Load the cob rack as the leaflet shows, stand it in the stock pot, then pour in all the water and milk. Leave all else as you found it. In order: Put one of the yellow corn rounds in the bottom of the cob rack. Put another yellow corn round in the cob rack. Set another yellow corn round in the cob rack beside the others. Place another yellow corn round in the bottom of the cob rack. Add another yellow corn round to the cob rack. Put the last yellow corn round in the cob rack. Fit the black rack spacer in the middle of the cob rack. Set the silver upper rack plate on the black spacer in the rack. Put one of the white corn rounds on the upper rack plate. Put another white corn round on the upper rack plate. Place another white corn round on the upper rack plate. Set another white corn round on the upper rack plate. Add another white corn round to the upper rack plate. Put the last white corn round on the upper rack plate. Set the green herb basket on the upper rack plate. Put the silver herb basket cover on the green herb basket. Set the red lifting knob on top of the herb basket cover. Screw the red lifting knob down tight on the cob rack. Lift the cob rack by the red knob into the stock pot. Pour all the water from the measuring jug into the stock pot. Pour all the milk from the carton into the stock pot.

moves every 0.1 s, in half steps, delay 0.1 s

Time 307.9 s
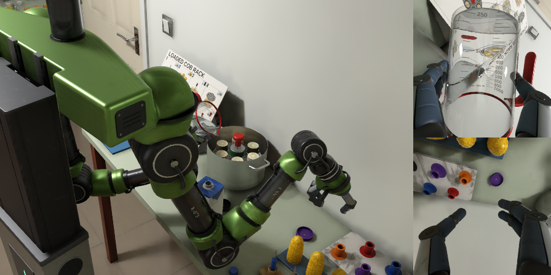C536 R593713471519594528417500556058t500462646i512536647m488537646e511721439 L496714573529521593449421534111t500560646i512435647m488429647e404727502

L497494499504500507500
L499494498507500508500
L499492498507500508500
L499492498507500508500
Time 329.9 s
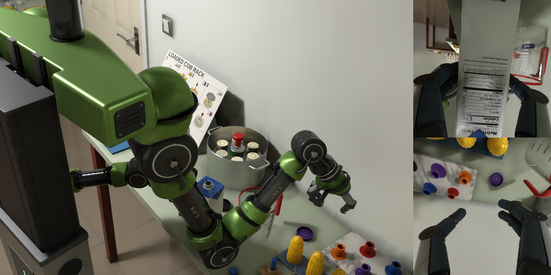C536 R593713471519594528417500556058t500462646i512536647m488537646e511721439 L506734482572534439565500576068t500544646i512460647m488457647e369722502

Li500499500m500505500
Li500499500m500505500
Lm500505500
Lt500497500i500503500m500502500
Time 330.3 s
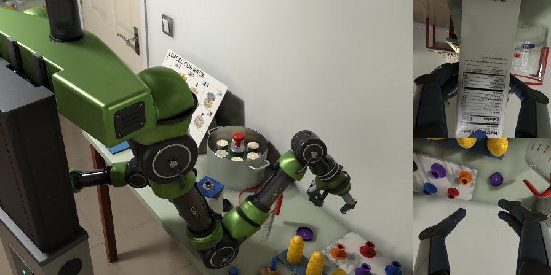C536 R593713471519594528417500556058t500462646i512536647m488537646e511721439 L506734482572534439565500576067t500545646i512460647m488461647e369722502

Lt500491499i500507499m500506499
Lt500486498i500511498m500510498
L498496501t500487498m500511498
L498484501t500486498i500512498m500513498
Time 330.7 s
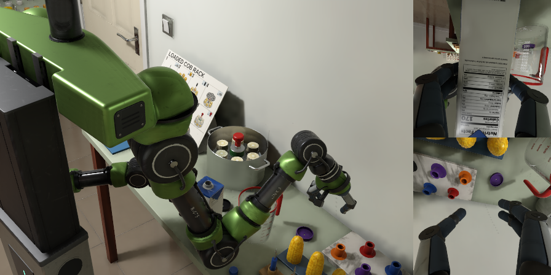C536 R593713471519594528417500556058t500462646i512536647m488537646e511721439 L506734482572534439565500576063t500542645i512462646m488462647e369722502

L498468507500498500500i500512499
L501452531500492500500
L506446559500484500500
L513438582499476498500
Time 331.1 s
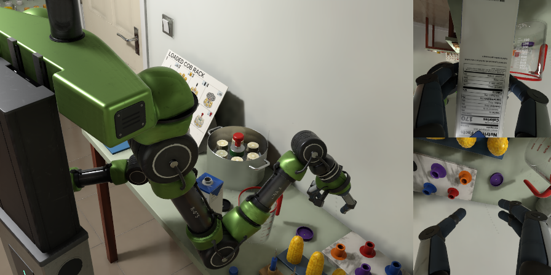C536 R593713471519594528417500556058t500462646i512536647m488537646e511721439 L506730483572534440564501577062t500542645i512462646m488463647e369722501

L520434590499472498500
L527428588500470500500
L534424584502470499500
L543420577500470500500
